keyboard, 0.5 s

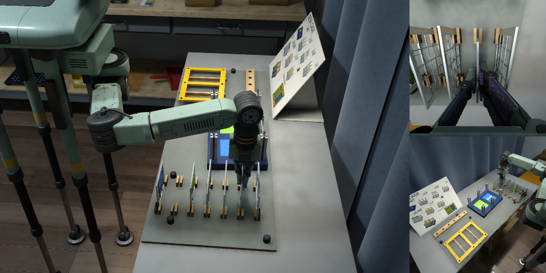R 108 845 864, 0 100 0, 100 0 -8, 3. Base. Camera 1767, 0 62 78, 100 0 0

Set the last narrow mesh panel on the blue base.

> a1 r25 x3
